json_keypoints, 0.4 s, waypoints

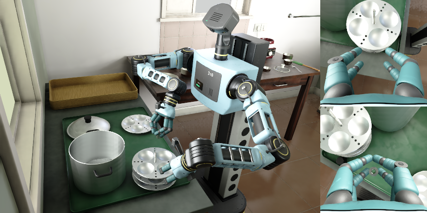R 414 80 117, 52 22 -83, 40 -92 1, 0, tips 19 -9 127, 19 5 126, -19 15 130, -19 -16 130. L 480 337 130, 4 -58 -82, -100 -7 1, 50, tips 19 33 131, 19 -33 131, -19 -33 132, -19 33 131. Base. Camera 848 902 767, -41 -77 -49, -89 45 4
{"right": {"points": [351.7, 53.9, 216.3, 409.7, 89.2, 116.9, 417.8, 70.9, 117.1], "thumb": [18.6, -8.8, 127.4], "index": [18.6, 4.9, 126.0], "middle": [-18.6, 15.5, 130.2], "ring": [-18.6, -15.8, 130.0]}, "left": {"points": [475.6, 406.5, 227.7, 445.0, 335.0, 129.9, 515.0, 340.0, 129.5], "thumb": [18.6, 33.1, 130.7], "index": [18.6, -33.3, 131.3], "middle": [-18.6, -32.8, 131.5], "ring": [-18.6, 32.8, 131.1]}, "base": [0.0, 0.0, 0.000]}

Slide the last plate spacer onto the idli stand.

{"right": {"points": [411.6, 120.2, 267.1, 451.1, 177.6, 168.3, 471.2, 156.3, 168.3], "thumb": [18.6, -16.1, 130.3], "index": [18.6, 14.7, 129.8], "middle": [-18.6, 13.2, 130.2], "ring": [-18.6, -13.8, 130.0]}, "left": {"points": [475.5, 406.4, 227.9, 444.8, 334.8, 130.0, 514.8, 339.8, 129.6], "thumb": [18.6, 33.0, 130.5], "index": [18.6, -34.0, 130.5], "middle": [-18.6, -33.2, 131.5], "ring": [-18.6, 33.0, 131.1]}, "base": [0.0, 0.1, 0.000]}
